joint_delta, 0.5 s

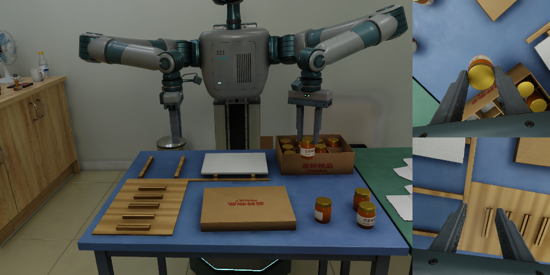R joints 104 41 -103 115 -82 82 -20, 545 -187 185, 0 0 -100, 100 4 0, 47. L joints 113 46 -118 115 -80 74 34, 549 255 175, 1 0 -100, -49 -87 0, 42. Torso joints 682. Base. Camera 1677 62 603, -93 -12 -35, -11 99 -5

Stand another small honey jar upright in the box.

R500500500499500500500500 L535599466714442497776487 B500500500
